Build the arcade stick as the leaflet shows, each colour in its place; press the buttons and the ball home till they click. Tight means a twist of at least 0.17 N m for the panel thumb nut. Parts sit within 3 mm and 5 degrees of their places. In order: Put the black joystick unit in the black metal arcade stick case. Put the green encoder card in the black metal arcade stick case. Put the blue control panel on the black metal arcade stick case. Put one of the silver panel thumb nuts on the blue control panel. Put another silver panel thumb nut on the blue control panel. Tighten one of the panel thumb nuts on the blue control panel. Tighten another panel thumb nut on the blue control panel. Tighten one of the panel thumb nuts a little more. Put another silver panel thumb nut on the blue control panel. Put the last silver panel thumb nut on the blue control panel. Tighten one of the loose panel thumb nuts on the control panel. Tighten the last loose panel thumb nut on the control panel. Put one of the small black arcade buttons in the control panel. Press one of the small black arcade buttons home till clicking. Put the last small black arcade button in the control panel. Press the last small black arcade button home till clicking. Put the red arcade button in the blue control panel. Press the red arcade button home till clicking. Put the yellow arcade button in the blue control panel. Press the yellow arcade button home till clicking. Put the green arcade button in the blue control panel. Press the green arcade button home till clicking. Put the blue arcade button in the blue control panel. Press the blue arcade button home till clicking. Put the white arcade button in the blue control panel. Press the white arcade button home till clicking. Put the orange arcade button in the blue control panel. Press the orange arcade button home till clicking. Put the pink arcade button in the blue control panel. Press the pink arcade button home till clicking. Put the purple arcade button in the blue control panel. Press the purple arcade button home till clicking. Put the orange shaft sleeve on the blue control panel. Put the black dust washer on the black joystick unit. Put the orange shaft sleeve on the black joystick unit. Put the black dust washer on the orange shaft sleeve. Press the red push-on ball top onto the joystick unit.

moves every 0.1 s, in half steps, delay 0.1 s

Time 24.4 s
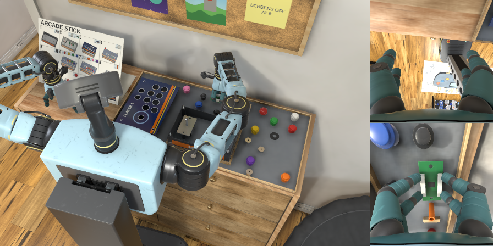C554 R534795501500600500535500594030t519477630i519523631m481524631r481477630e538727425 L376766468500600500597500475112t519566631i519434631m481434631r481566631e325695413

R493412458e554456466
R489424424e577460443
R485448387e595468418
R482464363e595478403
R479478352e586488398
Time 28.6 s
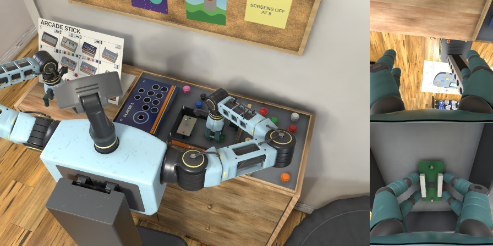C554 R526796452500600501535499594038t519473630i519527631m481527631r481474630e567724389 L376766468500600500597500474112t519566631i519434631m481434631r481566631e325695413

Rt500499500i500502500m500502500r500497500
Rt500498500i500502500m500502500
Rt500498501i500502500
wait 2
R501480498t500497500i500503500m500503500r500497500
R501460498
R501430498
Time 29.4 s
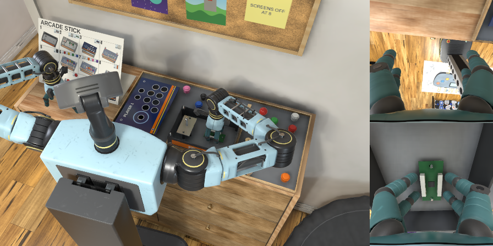C554 R526795452500600501535499593045t519469631i519530631m481530631r481470630e567724388 L376766468500600500597500475112t519566631i519434631m481434631r481566631e325695413

R499410498e504470495
R499398498e504464493 Le500500500
R499392498e501464496
R498390499e500464500
R490392505t500494500i500507500m500507500r500493500
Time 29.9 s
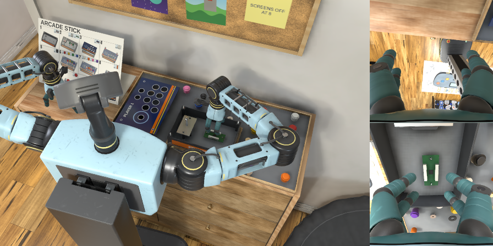C554 R526778452500600502535498594048t519467631i519532631m481532631r481468630e568719387 L376766468500600500597500474112t519566631i519434631m481434631r481566631e325695413

R461416526500498500500t500490500i500511500m500511500r500489500
R428446548500496500500
R399478568498494501500
R385498579498494499500
R378510583500494500500e420494622
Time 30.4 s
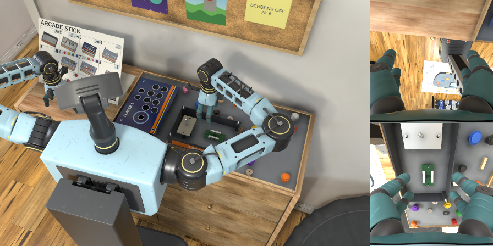C554 R516765459500600501534499594068t519458631i519542631m481542631r481458630e564714396 L376766468500600500597500475112t519566631i519434631m481434631r481566631e325695413

R373516584502494501500
R373518584502492501500
R374518582502492501500
R373520584502492501500
R373520584501492502500
